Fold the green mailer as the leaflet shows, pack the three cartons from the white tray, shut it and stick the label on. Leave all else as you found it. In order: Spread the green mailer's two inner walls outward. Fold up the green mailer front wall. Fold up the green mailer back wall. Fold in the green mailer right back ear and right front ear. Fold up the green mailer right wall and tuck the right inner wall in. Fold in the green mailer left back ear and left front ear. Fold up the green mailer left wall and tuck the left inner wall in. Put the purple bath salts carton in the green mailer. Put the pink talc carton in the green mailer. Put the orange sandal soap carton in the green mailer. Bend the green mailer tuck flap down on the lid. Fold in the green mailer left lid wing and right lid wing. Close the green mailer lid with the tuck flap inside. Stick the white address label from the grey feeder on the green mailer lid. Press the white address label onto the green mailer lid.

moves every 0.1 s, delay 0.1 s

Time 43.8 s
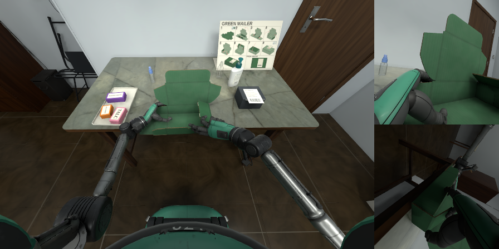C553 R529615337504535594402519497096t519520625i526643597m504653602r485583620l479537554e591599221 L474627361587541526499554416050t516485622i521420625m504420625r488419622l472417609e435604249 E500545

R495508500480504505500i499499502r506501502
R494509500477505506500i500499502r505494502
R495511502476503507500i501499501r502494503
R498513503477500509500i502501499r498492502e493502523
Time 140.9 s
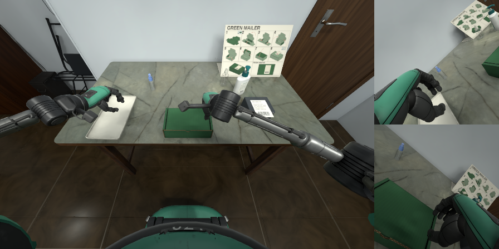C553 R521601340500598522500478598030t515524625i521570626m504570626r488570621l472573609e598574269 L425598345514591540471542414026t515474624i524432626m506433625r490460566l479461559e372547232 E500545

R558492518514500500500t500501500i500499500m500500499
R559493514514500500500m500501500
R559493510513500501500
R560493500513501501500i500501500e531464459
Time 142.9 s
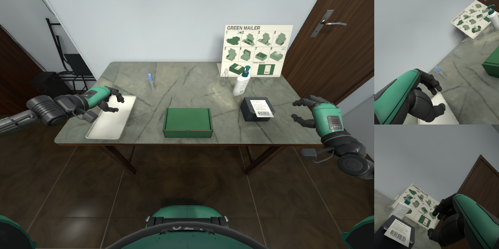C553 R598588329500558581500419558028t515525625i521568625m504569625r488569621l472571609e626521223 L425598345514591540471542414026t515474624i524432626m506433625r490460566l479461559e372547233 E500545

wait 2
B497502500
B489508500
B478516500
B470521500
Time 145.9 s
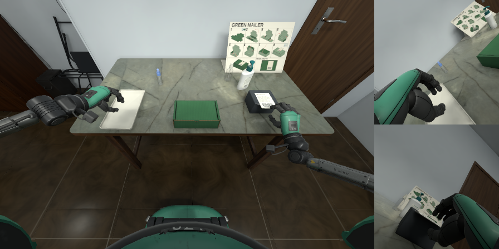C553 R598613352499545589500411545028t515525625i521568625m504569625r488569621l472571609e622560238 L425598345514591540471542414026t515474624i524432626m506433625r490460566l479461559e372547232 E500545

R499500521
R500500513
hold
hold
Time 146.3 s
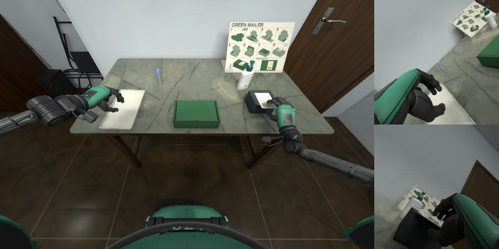C553 R598614360500546589500411546028t515525625i521568625m504569625r488569621l472571609e619565242 L425598345514591540471542414026t515474624i524432626m506433625r490460566l479461559e372547232 E500545

hold
Rt500506500i500495500m500495500r500496500l500495500
hold
Rt500506500i500495500m500495500r500496500l500495500
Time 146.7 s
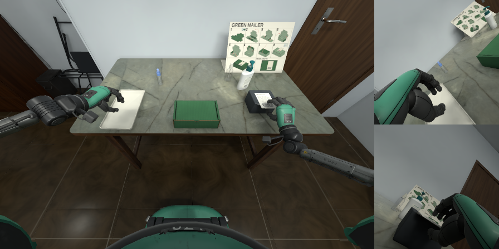C553 R598613360500546589500411546026t515526625i521567625m504568625r488568621l472570609e619564242 L425598345514591540471542414026t515474624i524432626m506433625r490460566l479461559e372547233 E500545

Rt500505500i500494500m500495500r500496500l500495500
Rt500505500i500495500m500495500r500496500l500495500
Rt500505500i500494500m500495500r500496500l500495500
Rt500505500i500494500m500495500r500495500l500495500
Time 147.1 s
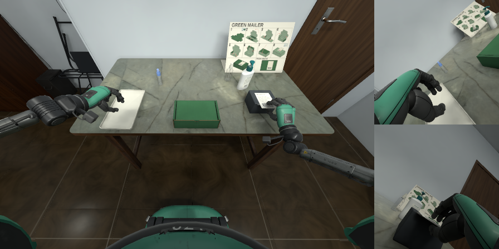C553 R598613360500546589500411546011t515534625i521560626m504561625r488562621l472563609e619564242 L425598345514591540471542414026t515474624i524432626m506433625r490460566l479461559e372547233 E500545

Rt500505500i500494500m500495500r500496500l500495500
Rt500505500i500494500m500495500r500495500l500495500
Rt500505500i500498500m500494500r500495500l500495500
Rt500509497i499494498m500498499r500491500l500494500
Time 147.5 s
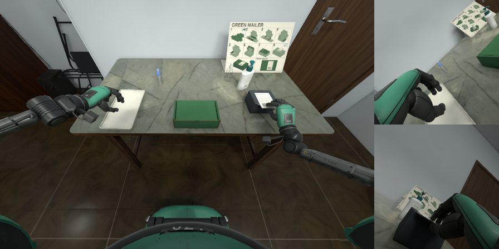C553 R598613360500545589500411545001t515538625i521555626m504555626r488557621l472557609e620564242 L425598345514591540471542414026t515474624i524432626m506433625r490460566l479461559e372547233 E500545

Rt501517493i499490495m500496497
R500501501t502522490i499486494m500494496r500495499
hold
Rm501494497r501495498l500498500
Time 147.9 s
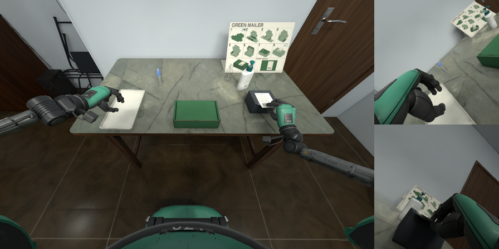C553 R598613360500545589500411545000t515541624i522553626m504554625r487552622l472551609e620564242 L425598345514591540471542414026t515474624i524432626m506433625r490460566l479461559e372547233 E500545

hold
hold
hold
R500501496
R500498490
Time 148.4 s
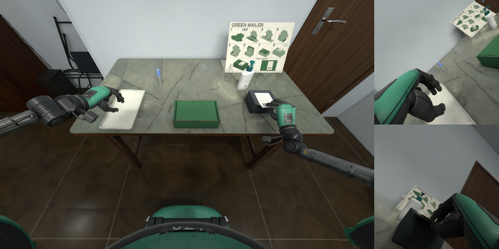C553 R598613360500545589500411545000t515541624i522553626m504553625r487551622l472549609e620564242 L425598345514591540471542414026t515474624i524432626m506433625r490460566l479461559e372547233 E500545

R500496483
R499494478
R500490477
R500486475t502517493i497486494
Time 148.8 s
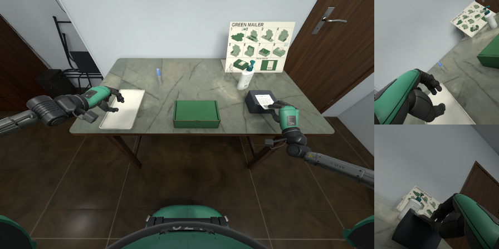C553 R598611354500545589500411545000t515543623i522553626m504554625r488549621l472549609e622561239 L425598345514591540471542414026t515474624i524432626m506433625r490460566l479461559e372547232 E500545

R500482473
R500481471
R500478469499500500500
R500474470497500500500
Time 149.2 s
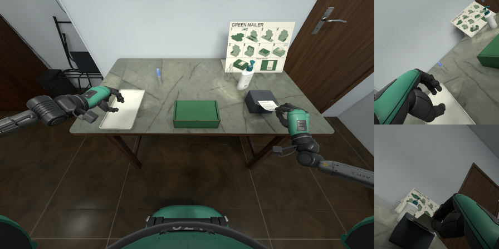C553 R598605343500546589500411546000t514543623i519553626m504554625r488547621l472549609e626550233 L425598345514591540471542414026t515474624i524432626m506433625r490460566l479461559e372547232 E500545

R500467473493499500500
R500460475489499500500
R500465481489500500500e494445481
R499482490e496473487
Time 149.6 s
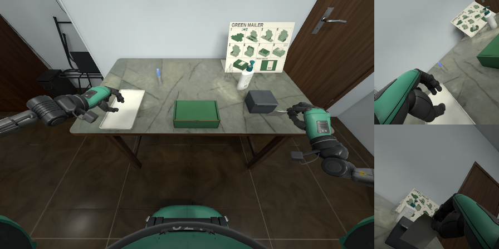C553 R598592331499554584500416554000t514543623i519553626m504554625r488547621l472549609e627527226 L425598345514591540471542414026t515474624i524432626m506433625r490460566l479461559e372547232 E500545

R500496497498500500500
hold
hold
R484500517
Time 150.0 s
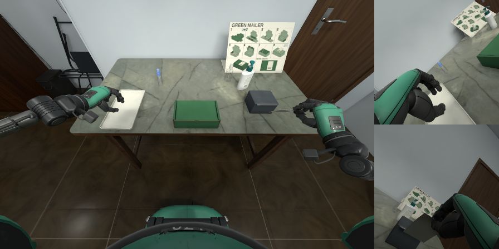C553 R598588328500559581500419559000t514543623i519553626m504554625r488547621l472549609e626520223 L425598345514591540471542414026t515474624i524432626m506433625r490460566l479461559e372547232 E500545

R467501532
R459502540
R459502539500501500500
R455501533
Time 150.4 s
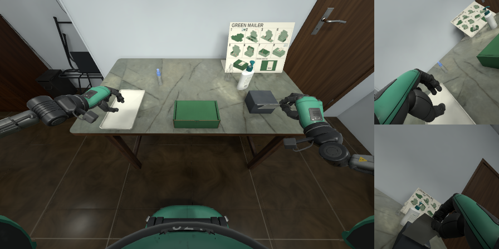C553 R588588339500559581500419559000t514543623i519553626m504554625r488547621l472549609e628533228 L425598345514591540471542414026t515474624i524432626m506433625r490460566l479461559e372547233 E500545

R451500526
R448500522
R447501521
R447501517
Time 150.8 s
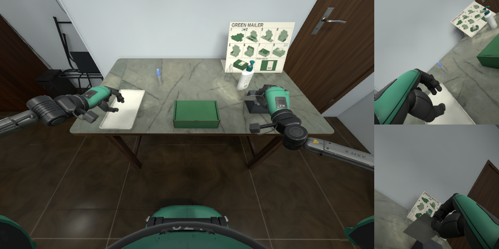C553 R568589351500559581501419559000t514543623i519553626m504554625r488547621l472549609e624555239 L425598345513591540471542414026t515474624i524432626m506433625r490460566l479461559e372547233 E500545

R446501511500501500500e473538530
R445501506e470534530
R444501504t504516493m500493496e467532528
R444502500e464530525
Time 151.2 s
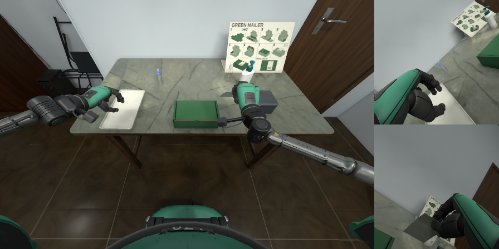C553 R545589356501559581501419559000t514543623i519553626m504554625r488547621l472549609e612572251 L425598345513591540471542414026t515474624i524432626m506433625r490460566l479461559e372547232 E500545

R445501497e462527522
R445502493500500500500e461525520
R449503491501501500500e461522517
R468507494
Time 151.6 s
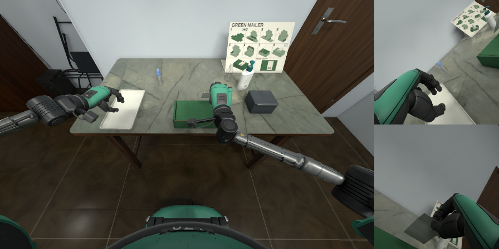C553 R522590355502559581502419559000t514543623i519553626m504553625r488547621l472549609e597583261 L425598345513591540471542414026t515474624i524432626m506433625r490460566l479461559e372547232 E500545

R488511498
R500509500
R501504499
hold
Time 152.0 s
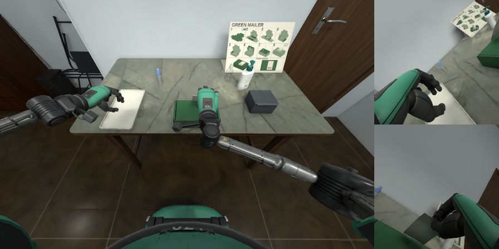C553 R514594354502559581502419558000t514543623i519553626m504553625r488547621l472549609e590588262 L425598345514591540471542414026t515474624i524432626m506433625r490460566l479461559e372547232 E500545

hold
R500503501500499500500
R499507502500498500500
R499510497
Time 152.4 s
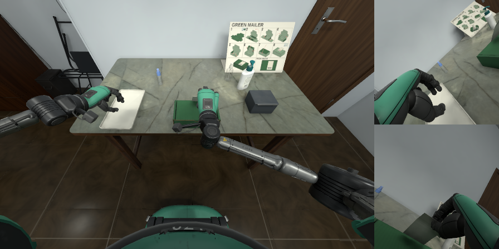C553 R514594354502558581502419558000t514543623i519553626m504553625r488547621l472549609e590588262 L425598345514591540471542414026t515474624i524432626m506433625r490460566l479461559e372547232 E500545

R500511491
R500513487
R500516487
R500519488
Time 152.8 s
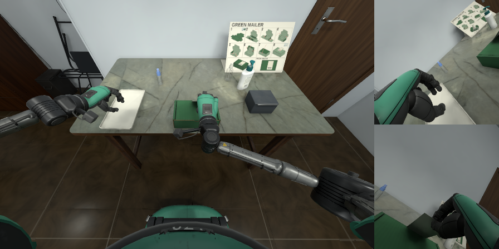C553 R514599351501559581501419558000t514543623i519553626m504553625r488547621l472549609e590589260 L425598345514591540471542414026t515474624i524432626m506433625r490460566l479461559e372547232 E500545

R501523488
R500523490e500503494
R500522492t503516494i501485494m500494498
R500513496
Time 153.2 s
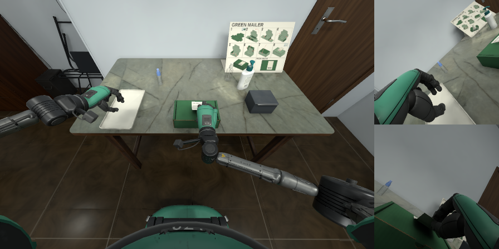C553 R514608346501559581501419559000t514543623i519553626m504553625r488547621l472549609e590591256 L425598345514591540471542414026t515474624i524432626m506433625r490460566l479461559e372547232 E500545

hold
Ri498488495m501496498r501497498
hold
R500500501498500500500t501514495i498492497m500498499r500497499
